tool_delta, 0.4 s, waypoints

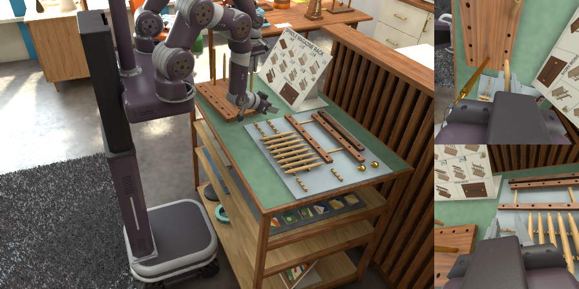R 226 773 1231, 70 53 49, 55 4 -83, 34. L 155 701 1445, 1 100 0, 89 -1 45, 14. Base. Camera 908, 0 62 79, 100 1 0

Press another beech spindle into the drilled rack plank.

R489523501492465508488 L561501500500501499486 B500500500
